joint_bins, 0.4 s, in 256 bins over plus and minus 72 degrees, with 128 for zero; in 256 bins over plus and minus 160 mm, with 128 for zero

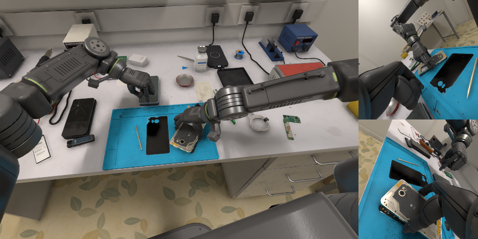R joints 100 61 -124 131 50 -37 44, 421 -146 14, 1 1 -100, 71 70 1, 72, tips 13 -2 105, 19 82 106, 6 83 105, -8 34 48, -18 35 43. L joints 82 8 -89 45 138 -81 -90, 548 -39 72, -14 -24 -96, 47 84 -27, 0, tips 17 -37 67, 15 -41 105, 5 -36 62, -8 -34 55, -18 -32 50. Torso joints 589. Base. Head -17 52. Camera 125 -23 492, 59 -18 -79, -29 -96 0

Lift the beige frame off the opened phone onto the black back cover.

135 109 128 118 157 138 100 183 128 128 128 128 128 128 128 128 128 128 128 128 128 128 128 128 128 128 128 128 128 128 0 128 128 128 128 128 128 128 128 128 128 128 128 128 128 128 128 128 128 128 128 128
